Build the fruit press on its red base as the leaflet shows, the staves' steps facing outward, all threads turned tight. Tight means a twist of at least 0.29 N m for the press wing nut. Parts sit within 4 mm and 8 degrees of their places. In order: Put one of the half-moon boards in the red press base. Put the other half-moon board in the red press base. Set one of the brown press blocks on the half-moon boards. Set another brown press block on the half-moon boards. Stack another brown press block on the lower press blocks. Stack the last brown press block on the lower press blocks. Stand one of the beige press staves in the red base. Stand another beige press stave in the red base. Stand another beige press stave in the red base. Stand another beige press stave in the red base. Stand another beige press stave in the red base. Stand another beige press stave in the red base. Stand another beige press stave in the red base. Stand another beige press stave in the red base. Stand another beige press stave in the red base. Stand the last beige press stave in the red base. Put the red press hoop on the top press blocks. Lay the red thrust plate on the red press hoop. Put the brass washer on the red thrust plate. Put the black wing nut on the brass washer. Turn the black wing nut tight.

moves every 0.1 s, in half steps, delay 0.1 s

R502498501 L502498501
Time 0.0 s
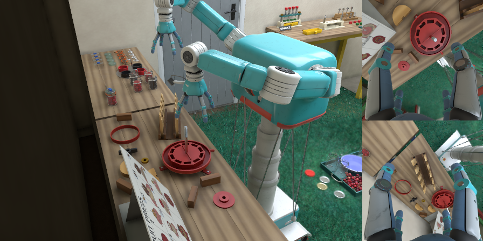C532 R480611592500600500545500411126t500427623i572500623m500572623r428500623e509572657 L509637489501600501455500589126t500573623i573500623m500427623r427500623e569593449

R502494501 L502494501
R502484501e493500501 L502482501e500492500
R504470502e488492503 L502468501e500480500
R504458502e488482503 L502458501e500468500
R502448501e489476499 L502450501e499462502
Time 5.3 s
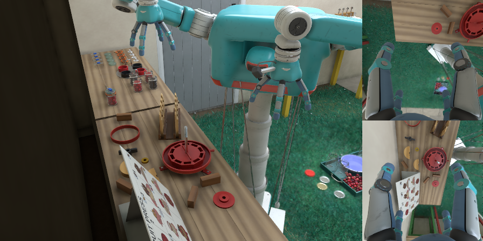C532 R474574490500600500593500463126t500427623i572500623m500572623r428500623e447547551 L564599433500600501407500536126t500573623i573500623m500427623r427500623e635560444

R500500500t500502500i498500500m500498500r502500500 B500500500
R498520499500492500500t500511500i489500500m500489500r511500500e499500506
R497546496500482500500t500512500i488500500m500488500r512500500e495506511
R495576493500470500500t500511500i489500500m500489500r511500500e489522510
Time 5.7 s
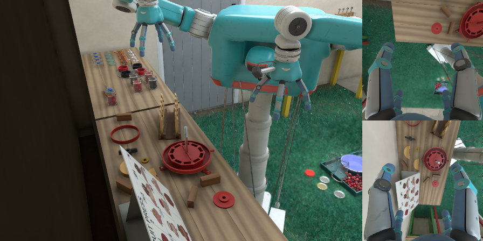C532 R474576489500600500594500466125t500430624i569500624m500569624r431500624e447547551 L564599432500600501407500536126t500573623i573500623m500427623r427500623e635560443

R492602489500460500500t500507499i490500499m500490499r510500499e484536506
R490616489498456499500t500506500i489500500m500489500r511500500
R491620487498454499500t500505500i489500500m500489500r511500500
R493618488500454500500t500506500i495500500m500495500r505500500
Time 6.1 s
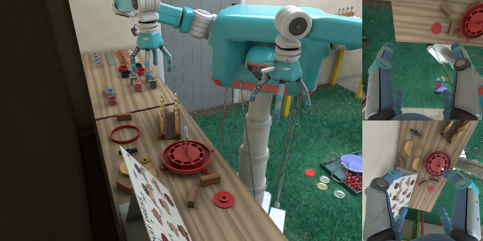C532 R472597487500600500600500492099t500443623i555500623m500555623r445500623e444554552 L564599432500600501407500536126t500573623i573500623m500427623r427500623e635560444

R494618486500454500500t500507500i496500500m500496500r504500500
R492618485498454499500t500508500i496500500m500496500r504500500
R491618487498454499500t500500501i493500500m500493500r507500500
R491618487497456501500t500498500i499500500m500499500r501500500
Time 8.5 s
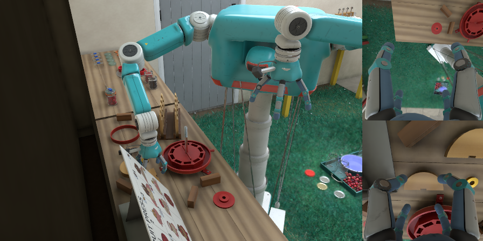C532 R464692475500600500539500592078t500454623i545500623m500545623r455500623e449600534 L565599432500600501407500536126t500573623i573500623m500427623r427500623e635560444

R493532505500502500500
R495544506
R498544504500502500500
R501538503
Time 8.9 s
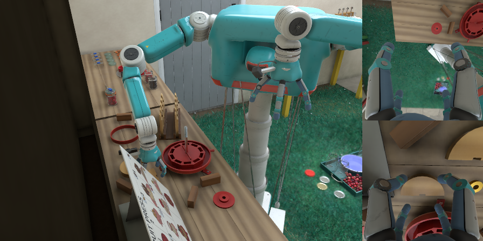C532 R463698476500600500540500592078t500454623i545500623m500545623r455500623e450604534 L564599432500600501407500536126t500573623i573500623m500427623r427500623e635560444

R500524500
R502512501
hold
hold
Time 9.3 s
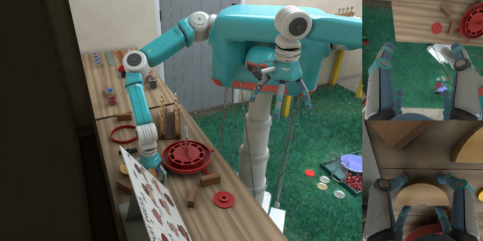C532 R463704476500600500541500591078t500454623i545500623m500545623r455500623e452608533 L564599432500600501407500536126t500573623i573500623m500427623r427500623e635560444

hold
Rt500508500i492500500m500492500r508500500
Rt500512500i488500500m500488500r512500500
Rt500512500i488500500m500488500r512500500
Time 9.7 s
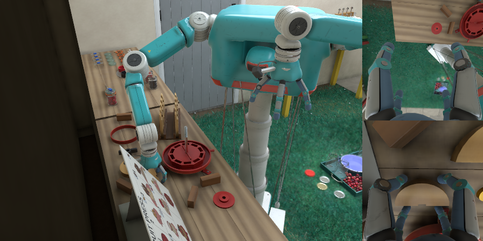C532 R463705476500600500541500591076t500455623i544500623m500544623r456500623e452608533 L565599432500600501407500536126t500573623i573500623m500427623r427500623e635560444

Rt500506500i495500500m500495500r505500500
Rt500504498i493500498m500493498r507500498
Rt500510497i485500496m500485496r515500496
Rt500514496i479500494m500480494r520500494
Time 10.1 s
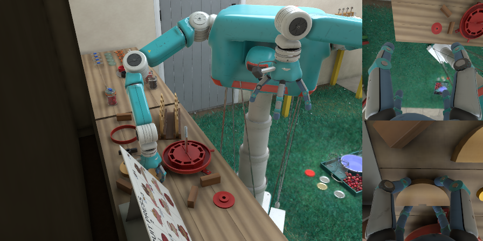C532 R463704476500600500541500591062t500462624i538500624m500538624r462500624e452608533 L565599432500600501407500536126t500573623i573500623m500427623r427500623e635560444

Ri480500494m500482494
R501484503m500483495r518500495
R501464503
R505442507
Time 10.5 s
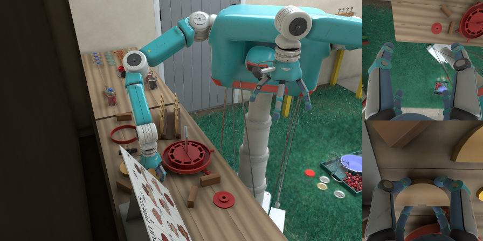C532 R464704476500600500541500591059t500463623i537500623m500535623r464500623e452608533 L565599432500600501407500536126t500573623i573500623m500427623r427500623e635560444

R517428519
R535432537
R554454557
R568476571
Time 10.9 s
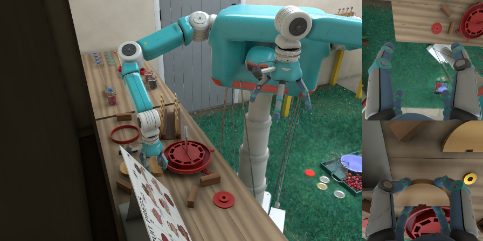C532 R467691479500600500541500591059t500463623i537500623m500535623r464500623e447599537 L565599432500600501407500536126t500573623i573500623m500427623r427500623e635560444

R572490572502502501500
R564496564
R546496547500500500500
R528496529i480499494m501484495r517499495
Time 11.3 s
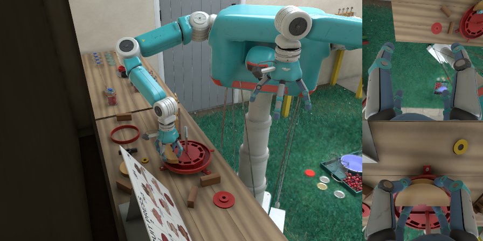C532 R482688494499600500541500591059t500463623i537500623m500535623r464500623e444598543 L565599432500600501407500536126t500573623i573500623m500427623r427500623e635560444

Ri480499494m501484495r517499495
R505498504i480498494m501484495r517498495
Ri481498494m501484495r517498495
Ri481498494m501484495r517498495
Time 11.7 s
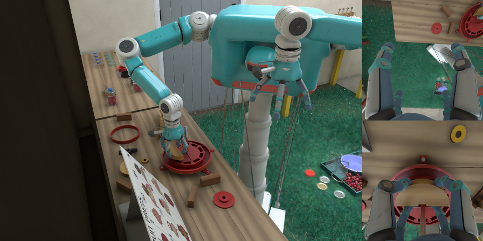C532 R486688497499600500541500591059t500463623i537500623m500535623r464500623e444599544 L565599432500600501407500536126t500573623i573500623m500427623r427500623e635560444

Ri481498494m501484495r517498495
Ri481498494m501484495r517498495
R500498500i481498494m501484495r517498495
Ri481498494m501484496r517498495
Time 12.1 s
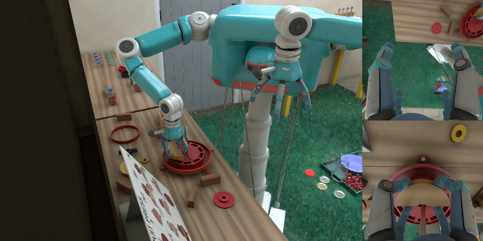C532 R486688497500600500541500591059t500463623i537500623m500535622r464500623e444599544 L565599432500600501407500536126t500573623i573500623m500427623r427500623e635560444

R501498503i481498495m501484496r517498495
R501498503i481497495m501484496r517497495
Ri481497495m502484496r517497495
R499498502i481497495m502484496r517497495
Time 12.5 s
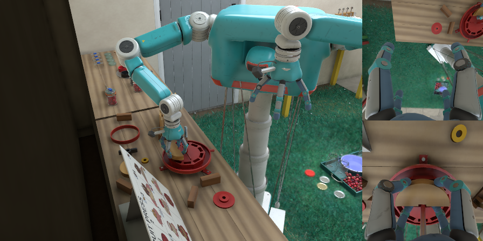C532 R486688497500600500541500591059t500463623i537500623m500535622r464500623e444599544 L565599432500600501407500536126t500573623i573500623m500427623r427500623e635560444

R496506503i481497495m502484496r517497495e503500495
R492514503i481497494m502484495r517497495
R495514502500498500500i481497494m502484495r517497495
R499512502t500514496i481497495m502484496r517497495
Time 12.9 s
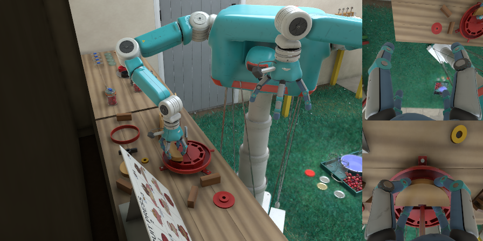C532 R485689497500600500541500591059t500463623i537500623m500535622r464500623e444599543 L565599432500600501407500536126t500573623i573500623m500427623r427500623e635560444

R502506501i481497495m502484496r517497495
Ri480497494m502484496r517497495
Ri480497494m502484496r517497495
Ri480497494m502484496r517497495
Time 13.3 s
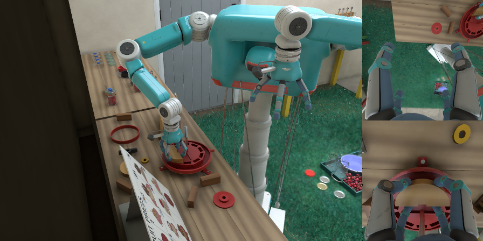C532 R485692497500600500540500592059t500463623i537500623m500536622r464500623e445600543 L565599432500600501407500536126t500573623i573500623m500427623r427500623e635560444

R501498503t500510497i485497496m502488497r513497497
Rt500504499i495499499m501496499r504499499
Rt500499500i501500500m500501500r499500500
Rt500498500i502500500m500502500r498500500
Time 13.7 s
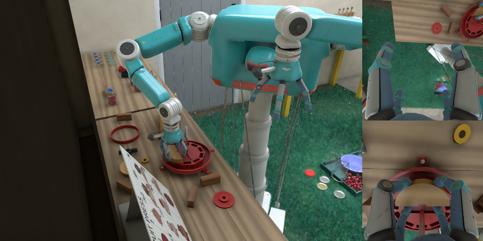C532 R485692497500600500540500592060t500462623i537500623m500536622r464500623e445600543 L565599432500600501407500536126t500573623i573500623m500427623r427500623e635560444

Rt500497500i503500500m500503500r497500500
Rt500496500i504500500m500504500r496500500
Rt500494500i506500500m500508500r493500500
Rt500496500i504500500m500506500
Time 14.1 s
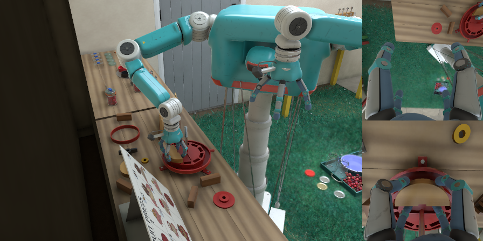C532 R485692497500600500540500592065t500459623i540500623m500538622r462500623e445600543 L565599432500600501407500536126t500573623i573500623m500427623r427500623e635560444

hold
hold
R500496500501500498500
R499494502504500491500
